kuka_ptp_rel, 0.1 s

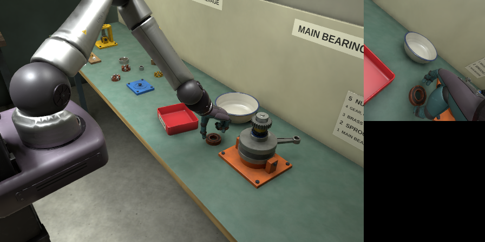R joints -27 66 -38 107 -37 -30 68, 565 -39 42, 0 0 -100, 99 -16 0, 63, tips 15 8 124, 23 86 125, 6 86 125, -10 40 66, -21 39 59. Torso joints 812. Base. Camera -71 -602 692, 53 62 -58, 75 -66 -1

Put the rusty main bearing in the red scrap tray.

PTP_REL {A1 -0.01, A2 1.20, A3 0.05, A4 -0.44, A5 1.00, A6 -0.49, A7 -0.31}
GRIP(63.2)
